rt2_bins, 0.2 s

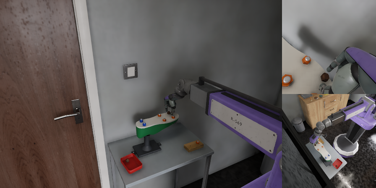R 747 -72 210, -2 1 -100, 100 6 -2, 14, tips 15 24 122, 16 71 123, 6 36 87, -9 31 78, -18 32 70. Base. Camera -53 488 755, 83 -39 -41, -43 -90 -2

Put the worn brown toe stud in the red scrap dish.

0 128 129 127 128 128 44 215 128 128 128 128 128 128 128 128 128 128 128 128 128 128 129 128 128 128
